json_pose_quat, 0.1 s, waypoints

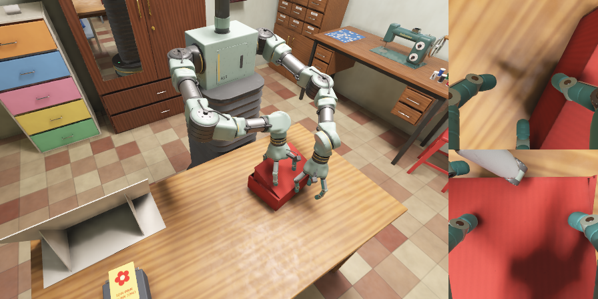R 525 -46 105, 20 2 -98, -38 -92 -10, 118, tips 0 -68 147, 60 31 146, -56 33 147. L 643 19 66, 13 -20 -97, -48 -87 11, 75, tips 0 47 147, 38 -23 147, -39 -23 147. Base. Camera 926 -585 876, -58 39 -71, 55 83 1
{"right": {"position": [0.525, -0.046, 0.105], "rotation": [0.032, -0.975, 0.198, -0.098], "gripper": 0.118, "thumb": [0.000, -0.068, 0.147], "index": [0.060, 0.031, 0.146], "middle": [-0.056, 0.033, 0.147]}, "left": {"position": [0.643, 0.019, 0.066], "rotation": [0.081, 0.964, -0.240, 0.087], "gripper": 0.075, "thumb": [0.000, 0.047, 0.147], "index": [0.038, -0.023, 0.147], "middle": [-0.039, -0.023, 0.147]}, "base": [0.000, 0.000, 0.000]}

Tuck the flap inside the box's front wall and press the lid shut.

{"right": {"position": [0.519, -0.047, 0.100], "rotation": [0.027, -0.977, 0.195, -0.085], "gripper": 0.104, "thumb": [0.000, -0.064, 0.147], "index": [0.054, 0.031, 0.147], "middle": [-0.054, 0.031, 0.147]}, "left": {"rotation": [0.082, 0.963, -0.240, 0.086], "thumb": [0.000, 0.047, 0.146], "index": [0.039, -0.023, 0.147]}}
